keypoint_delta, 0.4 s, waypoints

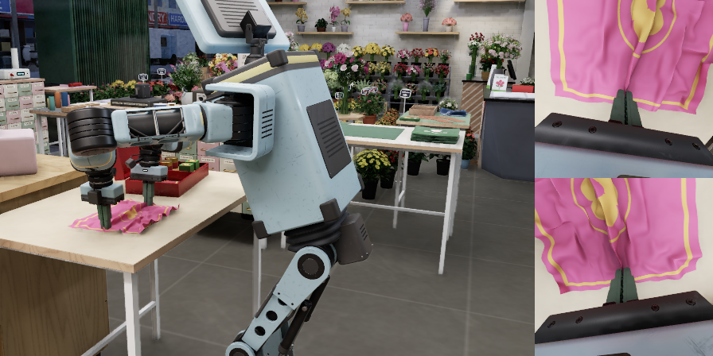R -383 510 1645, -4 99 -11, -95 0 30, 2. L -455 510 1419, 3 100 6, 95 -1 -31, 2. Base. Camera 525, 0 25 97, 100 -2 0

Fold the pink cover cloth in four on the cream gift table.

R500494500496500501504500499 L500494500504501498496501501 B500500500
